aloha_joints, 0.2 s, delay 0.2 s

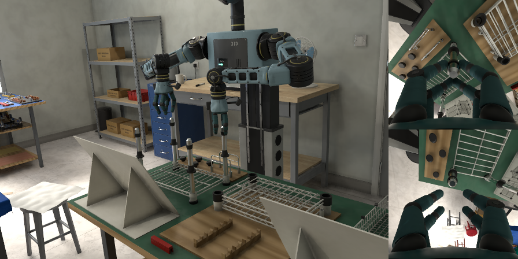R joints 55 51 -60 125 74 -103 53, 382 -171 284, 0 0 -100, 97 23 0, 34, tips 19 -25 131, 19 25 131, -19 26 131, -19 -26 131. L joints 66 50 -82 123 72 -90 -61, 375 146 231, 0 0 -100, 69 73 -1, 17, tips 20 17 130, 19 -16 130, -19 -5 126, -19 5 126. Torso joints 830. Base. Camera 1423 1076 627, -67 -69 -26, -70 71 -7
[1.160, 0.867, -1.429, 2.144, 1.257, -1.564, -1.072, 0.15, 0.020, 0.017, 0.130, 0.019, -0.016, 0.130, -0.019, -0.005, 0.126, -0.019, 0.005, 0.126, 0.968, 0.893, -1.041, 2.186, 1.287, -1.805, 0.927, 0.30, 0.019, -0.025, 0.131, 0.019, 0.025, 0.131, -0.019, 0.026, 0.131, -0.019, -0.026, 0.131, 0.830, 0.000, 0.000, 0.000]

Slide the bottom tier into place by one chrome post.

[1.165, 0.861, -1.434, 2.145, 1.260, -1.564, -1.142, 0.01, 0.018, -0.006, 0.119, 0.020, 0.018, 0.109, -0.019, 0.016, 0.113, -0.019, -0.015, 0.112, 0.967, 0.896, -1.040, 2.186, 1.288, -1.803, 0.925, 0.30, 0.019, -0.025, 0.131, 0.019, 0.025, 0.131, -0.019, 0.025, 0.131, -0.019, -0.025, 0.131, 0.830, 0.000, 0.000, 0.000]
